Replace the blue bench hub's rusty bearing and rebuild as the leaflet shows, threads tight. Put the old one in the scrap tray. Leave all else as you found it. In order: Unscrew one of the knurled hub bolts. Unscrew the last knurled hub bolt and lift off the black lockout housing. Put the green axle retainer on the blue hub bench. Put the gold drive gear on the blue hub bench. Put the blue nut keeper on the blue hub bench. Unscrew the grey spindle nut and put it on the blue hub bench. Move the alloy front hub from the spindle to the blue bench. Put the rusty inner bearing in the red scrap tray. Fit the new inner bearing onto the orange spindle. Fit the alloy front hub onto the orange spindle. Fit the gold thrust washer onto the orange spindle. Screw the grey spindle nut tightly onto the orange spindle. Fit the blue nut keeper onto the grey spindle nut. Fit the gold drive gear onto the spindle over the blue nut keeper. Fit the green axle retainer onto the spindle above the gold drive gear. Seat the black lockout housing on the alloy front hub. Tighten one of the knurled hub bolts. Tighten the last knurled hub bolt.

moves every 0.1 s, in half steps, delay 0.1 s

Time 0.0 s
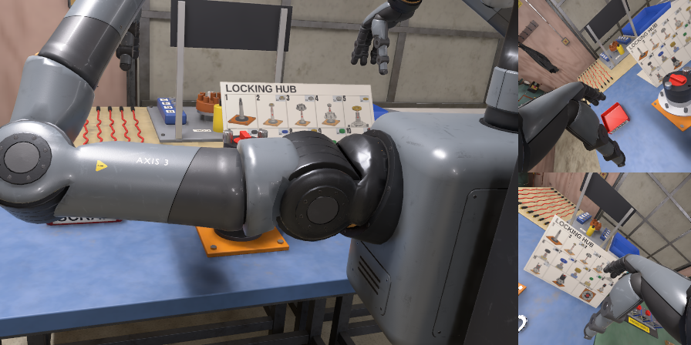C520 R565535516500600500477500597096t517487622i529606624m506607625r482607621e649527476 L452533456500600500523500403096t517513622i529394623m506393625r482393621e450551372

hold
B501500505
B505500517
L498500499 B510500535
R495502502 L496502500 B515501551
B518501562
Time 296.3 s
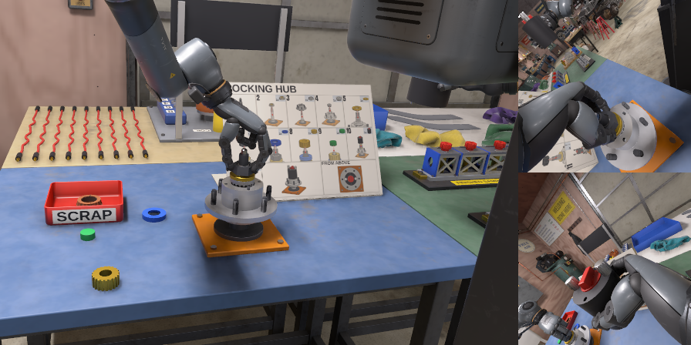C520 R598540511405526484484500599077t510501623i528593625m506595625r483596621e684485427 L503586484499600500401500488033t517479623i526430624m506429624r487459557e458485419

L499500504500610500500
L502498504500610500500
L502498504500608503500
L505498504502608501500
L505498504500610500500
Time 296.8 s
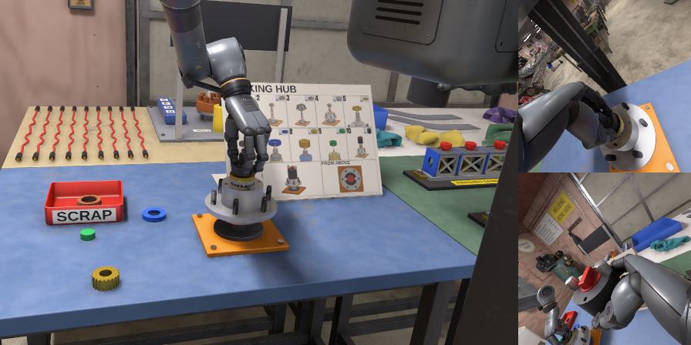C520 R598540511405526484484500599077t510501623i528593625m506595625r483596621e684485427 L502586485500600500448500585033t517479623i526430624m506429624r487458557e478490436

L506498502500610500500e555492531
L504498501502610501500e533484520
L506498500502610501500
L506498500502610501500e511464512
L506498500500610500500
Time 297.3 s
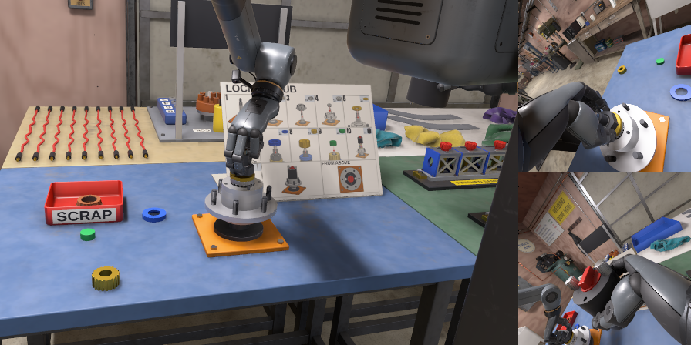C520 R598540512405526484484500599077t510501623i528593625m506595625r483596621e684485427 L502586485500600500548500588033t517479623i526430624m506429624r487458557e490486444

L505498497500610500500e489460501
L504498495500608500500e477462494
L504498495500608500500e474462491
L503498497501610498500
L503498497501610498500
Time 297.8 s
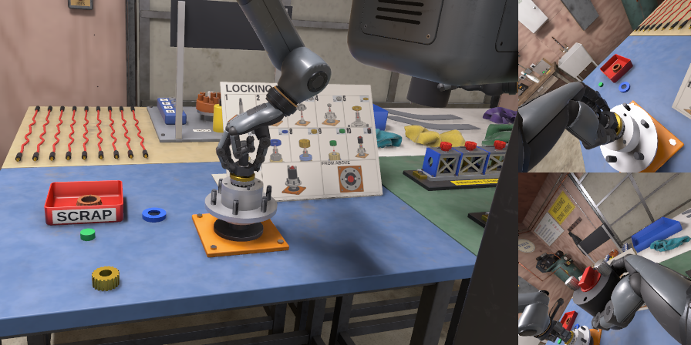C520 R598540512405526484484500599077t510501623i528593625m506595625r483596621e684485427 L503586486500600500600501503033t517479623i526430624m506429624r487458557e487476444

L501498496500608500500
L501498496500598500500
L501498496500584500500
L501498496500550500500
hold
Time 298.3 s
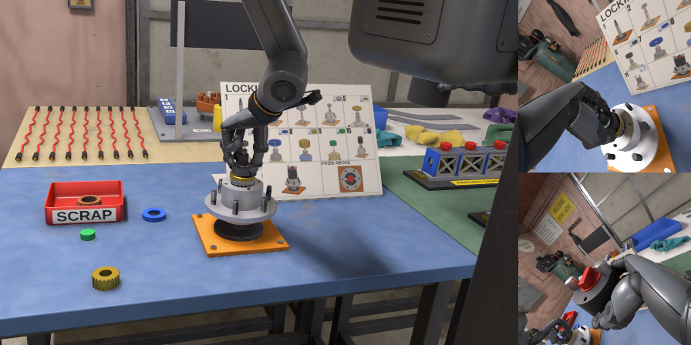C520 R598540512405526484484500599077t510501623i528593625m506595625r483596621e684485427 L503587485500600500568500427033t517479623i526430624m506429624r487458557e483462441

L498498496501502498500
hold
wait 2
Lt502482496i499508498m500509497
L497498495t500498500i500501500m500501500
L497498495500496500500t500501500i500499500m500499500
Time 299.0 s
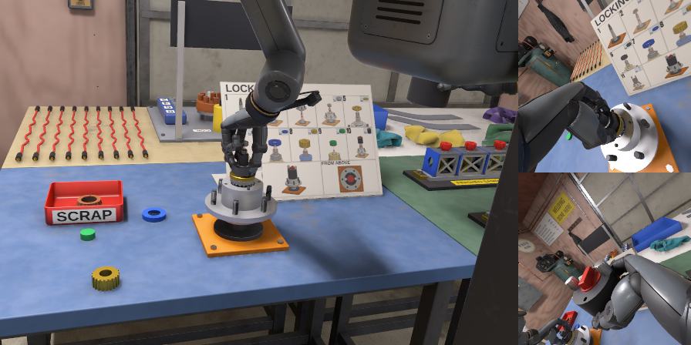C520 R598540512405526484484500599077t510501623i528593625m506595625r483596621e684485427 L503587485500600500562500422033t517479624i526430624m506429625r487458557e483461441

Lt499501500i500499500m500499500
L498500496501492498500t499501500i500498500m500498500
L500500494501486498500t499502500i500498500m500497500
L501500496500470497500t499507500i501492500m500492500r500501503
L500500497500450497500t499509500i501489500m500491500r500501505
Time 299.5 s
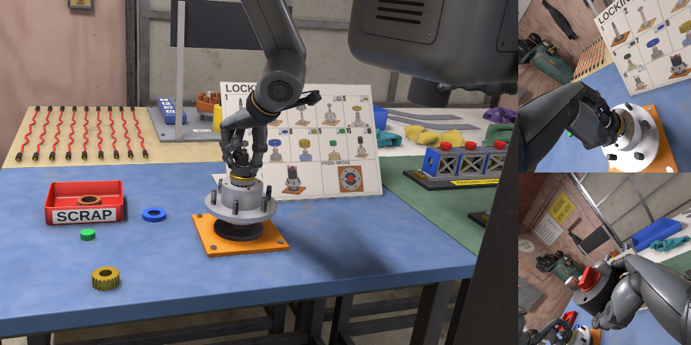C520 R598540511405526484484500599077t510501623i528593625m506595625r483596621e684485427 L503586485499600500566501425039t517482624i526426625m506426625r487458557e483462441

L500500500500422500500t500506500i501489500r500500506
L500500500500402500500i500496500r500501506
L501500498500392500500i500501500r500501505
L501500498500392500500t500499500r500501504
L500500497501392498500
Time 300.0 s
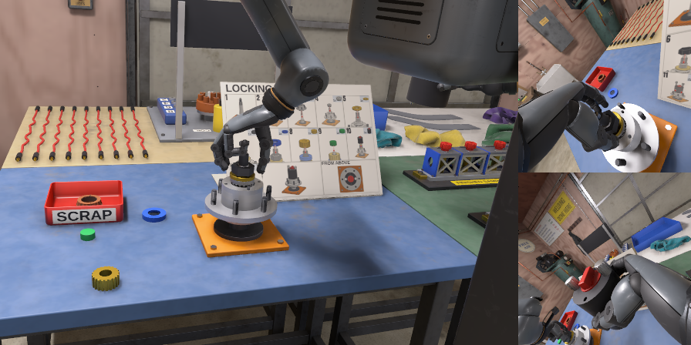C520 R598540511405526484484500599077t510501623i528593625m506595625r483596621e684485427 L502586485500600500600500492056t517490624i527416625m506418625r487460564e485473443

L497500497501392498500
L497500497500394497500
L498500499500394497500
L498500499500392500500
L497500497500392500500
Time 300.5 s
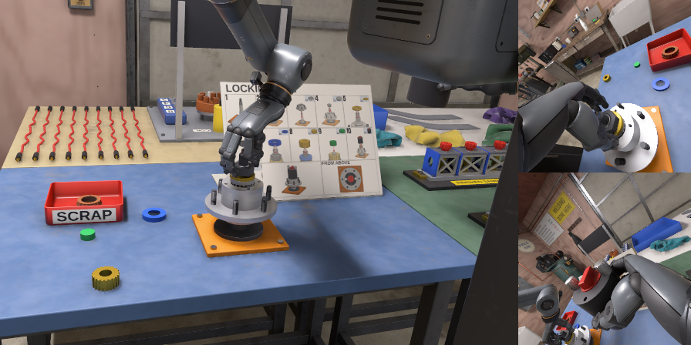C520 R598540511405526484484500599077t510501623i528593625m506595625r483596621e684485427 L503586485500600500557500582054t517489624i527418625m506418625r487460567e487489442

L497500497500394500500
L497500497503394500500
L495500496503392500500
L497498495501392498500
L498498496501392498500e427506447
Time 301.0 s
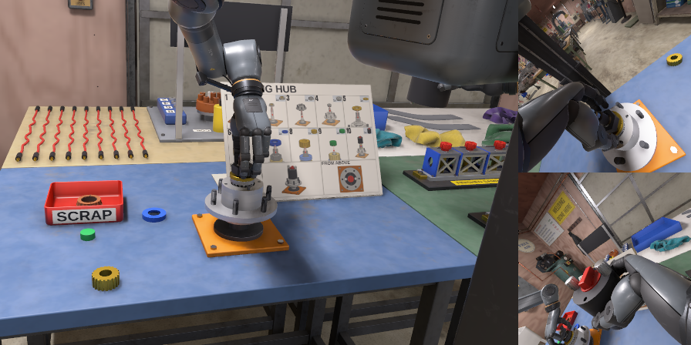C520 R598540512405526484484500599077t510501623i528593625m506595625r483596621e684485427 L503587485500600500459500591054t517489624i527418625m506418625r487460567e480499435

L498500499501394498500
L498500496500394500500
L500498494503392500500
L501498496503392500500
L501498496503392500500
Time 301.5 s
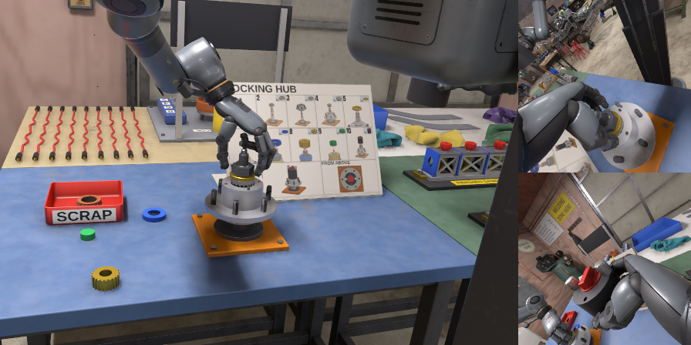C520 R598540512405526484484500599077t510501623i528593625m506595625r483596621e684485427 L502587485499600499402500522054t517489624i527418625m506418625r487460567e461500416

L503498497503392500500
L504498498503396500500e467444467
L506496500503418500500
L506496500503440500500e501416540
L510498498501452498500
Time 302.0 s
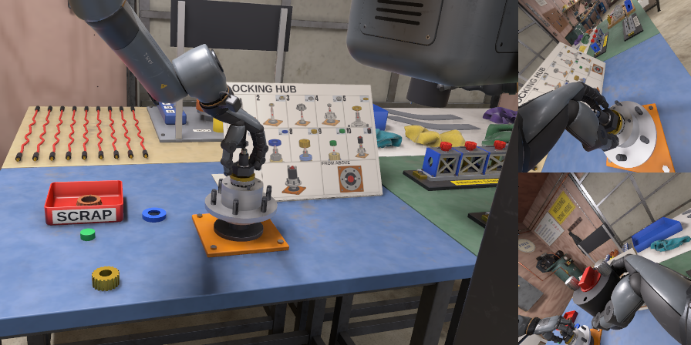C520 R597540511405526484484500599077t510501623i528593625m506595625r483596621e684485427 L502587485500600499434499425054t517489624i527418625m506418625r487460567e451489405

Re500498500 L510498498501454498500e553386599
L504498498501450498500e581392609
L493498499502444501500e578420584
L494498498502442501500e550464547
L495500493499440502500e532486527
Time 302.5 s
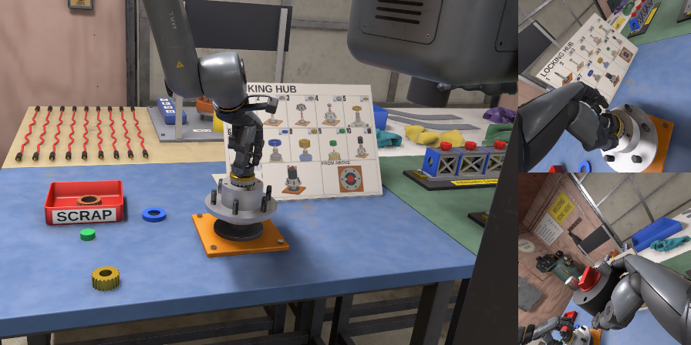C520 R598540512405526484484500599077t510501623i528593625m506595625r483596621e684485427 L504586485501600501476501403054t517489624i527418625m506418625r487460567e465463428

L497502495500426500500e523504522
L500502497500408500500e508534512
L501502496500398500500e485566496
Rt508542495i499475499m499486499r501495500 L504504493498394499500e476600485
L504502493497408500500e483604483
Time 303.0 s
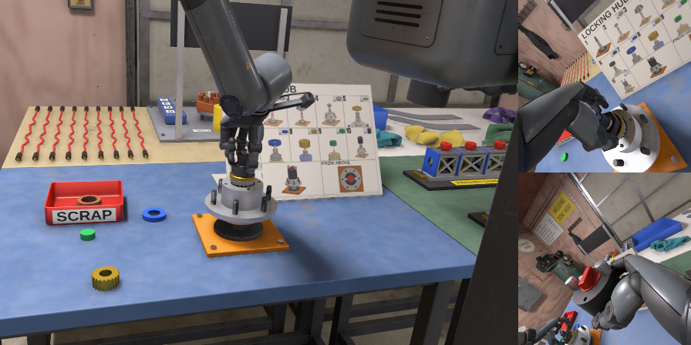C520 R598540511405526484484500599077t510501623i528593625m506595625r483596621e684486427 L502586485500600501551501414054t517489624i527418625m506418625r487460567e468468431

L501502493497430500500e499576492
L501502496500460500500
Rt508542496i499475499m499486499r501494500 L501502498500484500500
hold
hold
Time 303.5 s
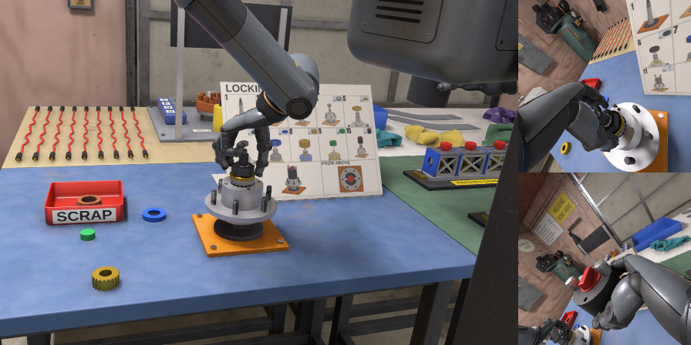C520 R597540511405526484484500599076t509501623i528593625m506595625r483596621e684485427 L503587485500600500588500453054t517489624i527418625m506418625r487460567e467484430

hold
hold
Lt500498500i500503500m500503500
Rt510543496i499476499m499486499r501493501 L500498500501502498500t500496500i500505500m500505500
Ri499476499m499486499 Lt500496500m500505500
Ri499476499m499486499 Lt500496500i500505500m500506500
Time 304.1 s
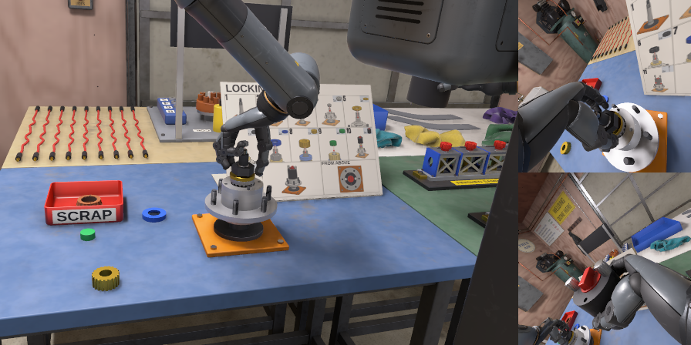C520 R598540511405526484484500599076t508501623i528593625m506595625r483596620e684485427 L503586485500600500588500453051t517487624i527420625m506420625r487460567e467484429

Ri499476499m499487499 L500500497500502500500t500496500i499505500m500506500
Ri499476499m499487499r501494500 Lt500496500i499506500m500506500
Ri499476499m499487499r501494500 L500500497500506500500t500496500i499506500m500506500
Ri499476499m499487499 L500500497500514500500t500495500i500500499m500500499
Ri499476499m499487499 L501498496500530500500t500495500
